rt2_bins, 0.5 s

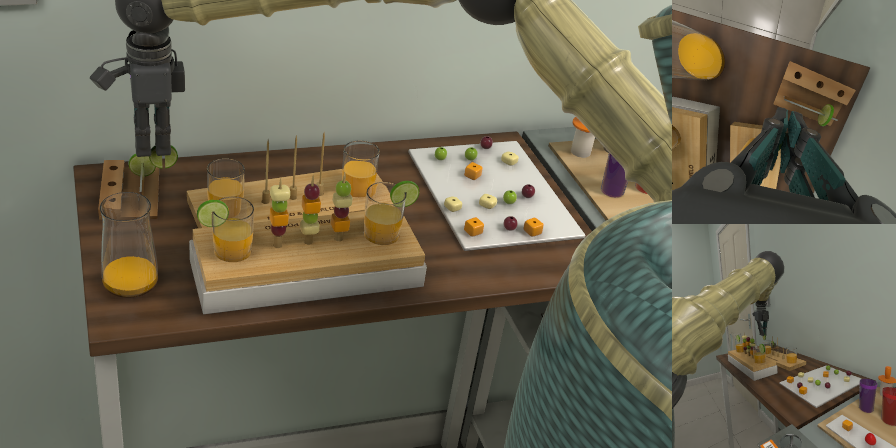R 875 168 127, 1 0 -100, 91 -42 1, 5. Base. Camera -300 770 955, 62 -51 -59, -60 -80 7

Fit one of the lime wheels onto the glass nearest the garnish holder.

0 84 97 147 128 129 153 242 128 128 128
